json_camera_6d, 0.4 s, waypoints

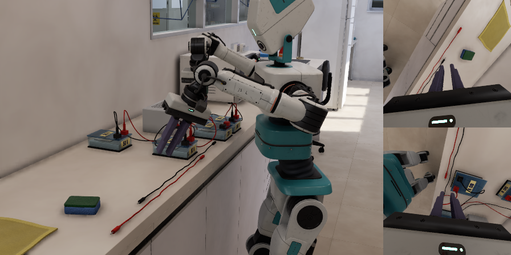R 34 -69 1826, 4 90 43, -96 -8 25, 20. L -77 64 1347, -46 82 35, -84 -26 -48, 20. Base. Camera 1538, 1 -96 -27
{"right": {"position": [0.034, -0.069, 1.826], "rotation": [-0.262, 0.428, -0.865, -0.964, -0.079, 0.253], "gripper": 0.020}, "left": {"position": [-0.077, 0.064, 1.347], "rotation": [0.299, 0.512, -0.805, -0.839, -0.261, -0.478], "gripper": 0.020}, "base": [0.000, 0.000, 0.000]}

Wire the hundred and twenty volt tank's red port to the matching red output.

{"right": {"position": [0.044, -0.019, 1.814], "rotation": [-0.261, 0.550, -0.793, -0.962, -0.085, 0.258], "gripper": 0.020}, "left": {"position": [-0.129, 0.127, 1.311], "rotation": [0.040, 0.187, -0.982, -0.948, -0.302, -0.096], "gripper": 0.020}, "base": [0.000, 0.000, 0.000]}
